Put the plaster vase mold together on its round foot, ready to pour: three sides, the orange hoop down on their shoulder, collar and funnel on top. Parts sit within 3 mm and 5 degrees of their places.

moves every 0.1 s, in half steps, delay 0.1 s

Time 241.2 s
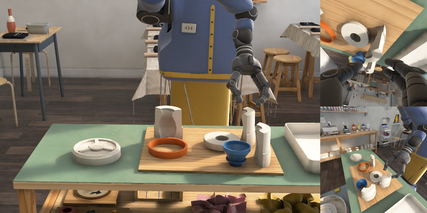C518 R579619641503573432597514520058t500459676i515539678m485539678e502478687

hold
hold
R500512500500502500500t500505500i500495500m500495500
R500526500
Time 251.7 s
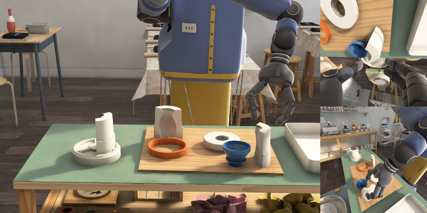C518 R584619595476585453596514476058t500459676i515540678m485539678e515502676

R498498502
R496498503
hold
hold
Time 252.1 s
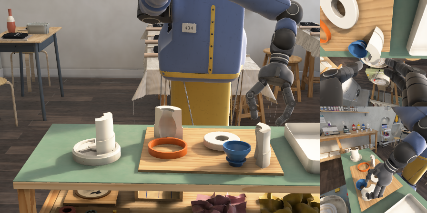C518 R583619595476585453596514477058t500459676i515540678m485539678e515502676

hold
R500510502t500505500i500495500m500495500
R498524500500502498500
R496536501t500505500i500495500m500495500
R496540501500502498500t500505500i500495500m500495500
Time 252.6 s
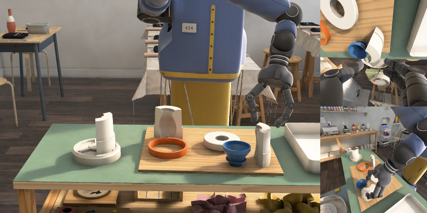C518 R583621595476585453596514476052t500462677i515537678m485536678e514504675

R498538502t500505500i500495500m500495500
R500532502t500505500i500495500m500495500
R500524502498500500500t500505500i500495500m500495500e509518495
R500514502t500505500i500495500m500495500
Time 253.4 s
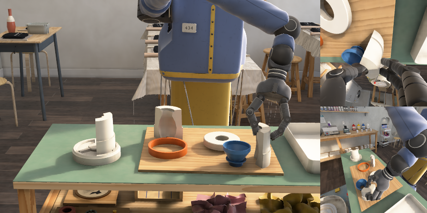C518 R583632594476585452596513475032t500472677i515528678m485525678e515510673

Rt500509497i500491498m500494498
Rt500517494i500486496m500489496
Rt500512497i500491498m500493498
Rt500513496i500490497m500491497
Rt500515495i500488497m500489497
Rt500516494i500487496m500488496
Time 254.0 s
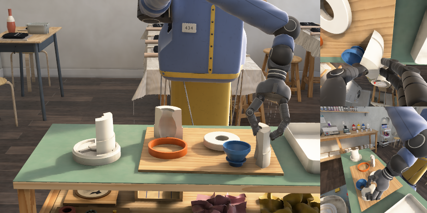C518 R583632594476585452596513475029t500474676i515527678m485524678e515510673

R501494504
R501482504
R500464502t500517494i500486496
R500432502500494502500t500519493i500484495m500486495
R497404505500488502500t500521492i500482495m500484495e475442520
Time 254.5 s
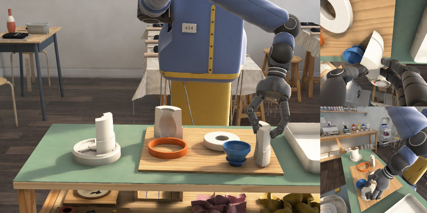C518 R583629594476585452596513475029t500474676i515527678m485524678e514508673

R485382508500480500500t500522491i500481494m500483494e447424526
R465382513500474500500e419420528
R433410524502470500500e383432527
R403440530502468500500e352446525
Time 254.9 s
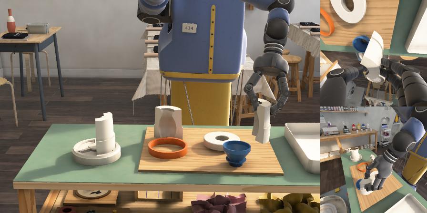C518 R580608596482584449598514488028t500474676i515527678m485524678e504493679

R388474534502466500500e336468523
R384494537502464500500e332484526
R386506538502464500500e331498532
R388504538502462500500e332502542
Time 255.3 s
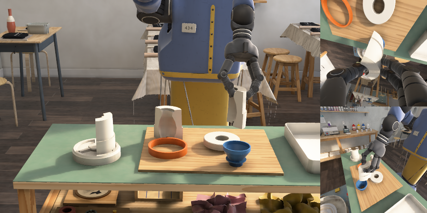C518 R558601602495585447598514513028t500475676i515527678m485524678e472484684

R392502538502460500500e342496555
R392502538502460500500e345502562
R392504536502460500500e342518565
R392504534502460498500e344536569
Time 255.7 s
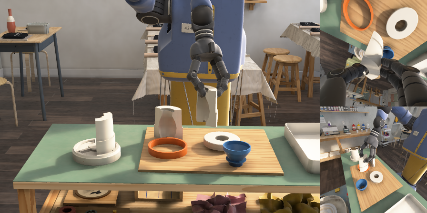C518 R535602609510585448591514539028t500475676i515527678m485524678e439482695

R392504534502460498500e347540578
R388504536502458500500e355546585
R388502536500456500500e365548590
R390502536500456500500e380548592
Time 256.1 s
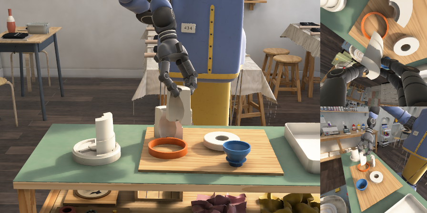C518 R515604615523585452578514561028t500475676i515527678m485524678e407489711

R388504534502458500500e394548590
R388502534502460500500e407546588
R388502534500460500500e423540584
R386504534500460500500e424554579
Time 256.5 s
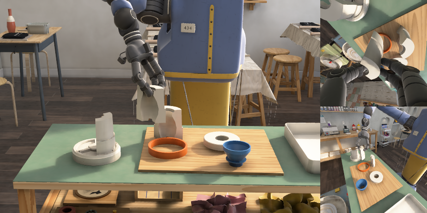C518 R488605623538585463552514584028t500475676i515527678m485524678e384498730

R386502534500462500500e423586570
R382504535502464500500e430594562
R381510531502466500500e446586550
R386518522502470502500e467556535
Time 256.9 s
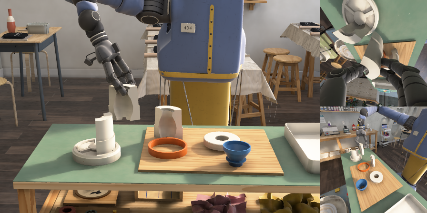C518 R464607630547584474527514595028t500475676i515527678m485524678e368513746

R405536501500474502500
R436554475500478502500
R466556462502482502500
R489540467502490502500e514524454
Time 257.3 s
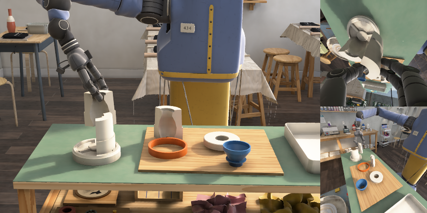C518 R444615631551584484508514599028t500475676i515527678m485524678e364521748

R499518482500496502500e504530473
R502504498e499520490
hold
hold
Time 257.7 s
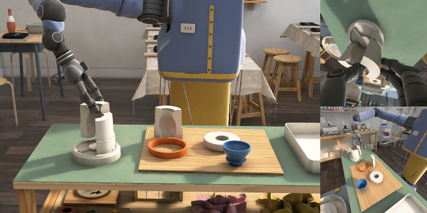C518 R442621626552585488502513599028t500475676i515527678m485524678e366525742

hold
hold
hold
R504494499
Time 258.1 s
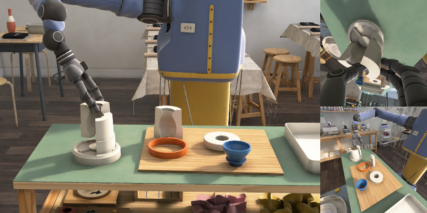C518 R442621626551585487502513599028t500475676i515527678m485524678e366525742

hold
hold
hold
R503500493500500502500
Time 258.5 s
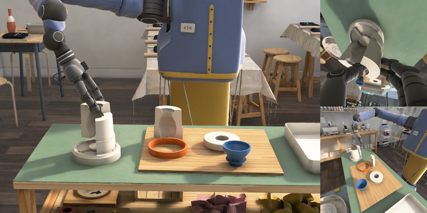C518 R442621625551585487502513599028t500475676i515527678m485524678e366525742

R504502487501502504500
R506504483503502506500
R504504483503502506500
R502506488
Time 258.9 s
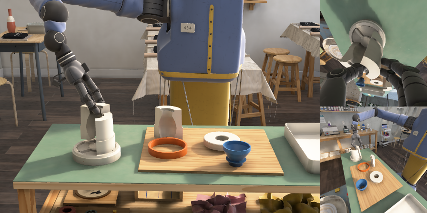C518 R443622623549586488503512599028t500475676i515527678m485524678e368525738

R501508496
R500508500
R502508502
R502508502
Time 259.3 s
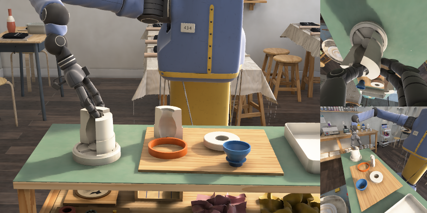C518 R443625621548587488503512599028t500475676i515527678m485524678e369525736

R502506502
R502504500t500521492i500480493
R502502500
R502498502
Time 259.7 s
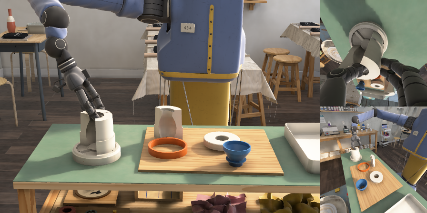C518 R443628621548587488503512599028t500475676i515527678m485524678e369526735

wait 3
R502498502t500511497i500490497m500491497
Rt500501500i500499500m500499500
R502496502t500499500i500501500m500501500
R502494502t500497500i500503500m500503500
R502484502t500497500i500504500m500504500
R504470501t500492500i500508500m500509500
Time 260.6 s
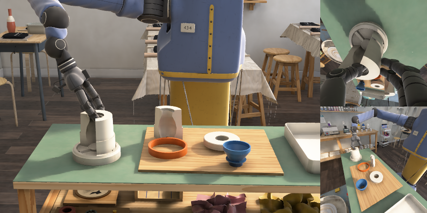C518 R443627621548587488503512599033t500472676i515529678m485526678e369526735

R513442504500502502500t500488500i500510500m500513500e508472501
R526422510503504506500i500507500
R560426522508510515500m500506500
R591448531513518522500
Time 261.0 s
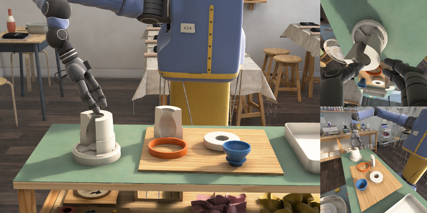C518 R445618621547588488505511599054t500461677i515538678m485537678e370521737

R606476536516524526500e551448446
R608492537516526528500
R604502536515528532500
R600508536513530533500
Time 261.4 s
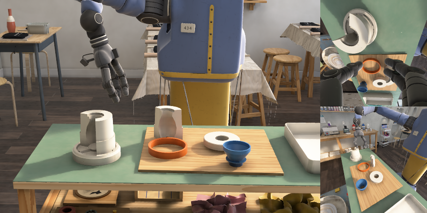C518 R464611629529595490520504598057t500459676i515539678m485539678e380510727

R600510534509532533500e600452411
R602512536507532533500e616452407
R602514536506530531500e628460405
R602516536506528529500e632470408
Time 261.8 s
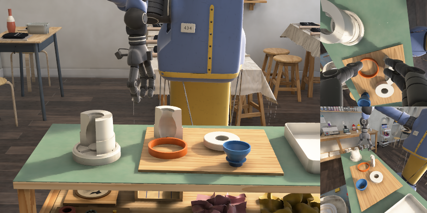C518 R484614636504600493541505591057t500459676i515539678m485539678e401499709

R596514533504524526500e628480419
R591514531501520522500e620484432
R566510525500512514500e597480458
R543504518499506508500e574468481
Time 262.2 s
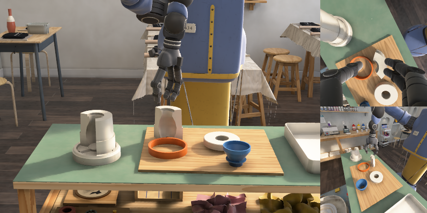C518 R503618643485599496556512582057t500459676i515539678m485539678e428494693

R522498511501504504500e540474496
hold
hold
R500500500
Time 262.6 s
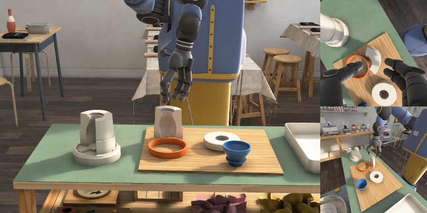C518 R509618645480598497558514580057t500459676i515539678m485539678e438488691

hold
hold
hold
R503496504
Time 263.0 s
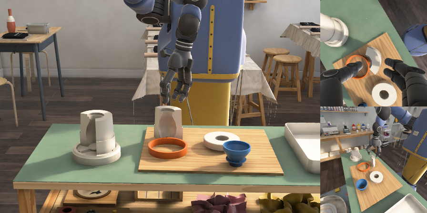C518 R509619645480598497558514580057t500459676i515539678m485539678e438488691

hold
hold
hold
R502512502t500505500i500494500m500495500
R502526502
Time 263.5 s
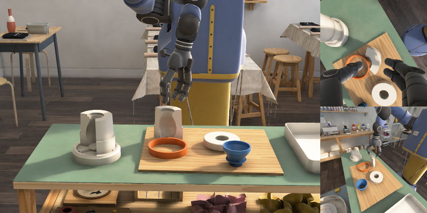C518 R509619645480598497558514580057t500459676i515539678m485539678e438488691

R502536500498502498500t500505500m500495500
R504536499t500505500i500494500m500495500
R502538502t500505500i500494500m500495500
R504534501t500505500i500494500m500495500e504522485
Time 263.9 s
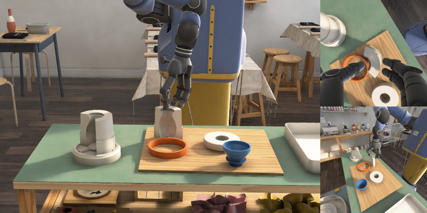C518 R509626645481598496559514580046t500465677i515533678m485534678e438493689

R504524501t500505500i500494500m500495500
R502514502t500505500i500494500m500495500
R501506504500502500500t500505500i500494500m500495500
Rt500505500i500494500m500495500
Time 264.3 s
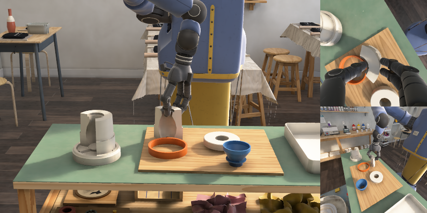C518 R509632645481598496559514580033t500471676i515526678m485528678e439496686

Rt500504499i500496499m500498499
Rt500513495i500490496m500491497
Rt500521492i500484494m500485495
Rt500523491i500482493m500483494
Rt500523491i500481493m500482494
hold
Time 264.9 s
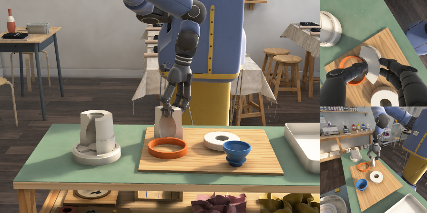C518 R509632645481598497559514579028t500474676i515523678m485525678e438497686

hold
R502482500
R502464498
R495434497498498502500
R487410496498492502500e487448536
